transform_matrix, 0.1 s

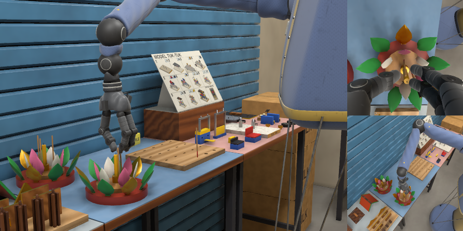R 679 -6 136, -7 2 -100, -90 44 7, 18, tips 0 -21 177, 15 20 178, -15 19 178. Base. Camera 274 1370 503, 16 -97 -19, -99 -16 -1
matrix: -0.438 -0.896 -0.071 0.679 -0.899 0.438 0.018 -0.006 0.015 0.072 -0.997 0.136; gripper: 0.018; thumb: 0.000 -0.021 0.177; index: 0.015 0.020 0.178; middle: -0.015 0.019 0.178
base: 0.000 0.000 0.000

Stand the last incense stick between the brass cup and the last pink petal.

matrix: -0.438 -0.896 -0.071 0.679 -0.899 0.438 0.018 -0.006 0.015 0.072 -0.997 0.148
